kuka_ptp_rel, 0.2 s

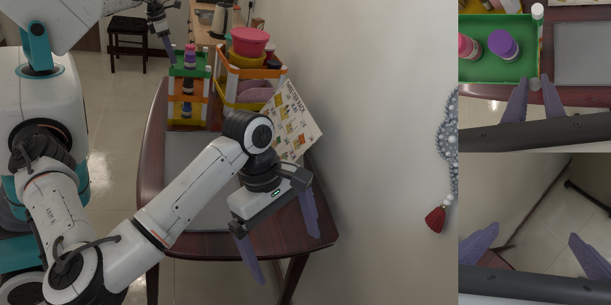R joints 121 85 -90 102 -102 105 -89, 427 -546 1110, 33 -26 -91, -94 -22 -27, 128. L joints 107 70 -85 87 -88 92 8, 528 442 1078, 34 -6 -94, -17 -99 0, 23. Torso joints 346. Base. Camera 94 -864 1626, 41 71 -58, 90 -42 12

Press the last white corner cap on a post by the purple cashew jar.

L: PTP_REL {A1 -0.45, A2 0.29, A3 -0.10, A4 0.55, A5 -0.10, A6 -0.54, A7 0.23}
L: GRIP(11.7)
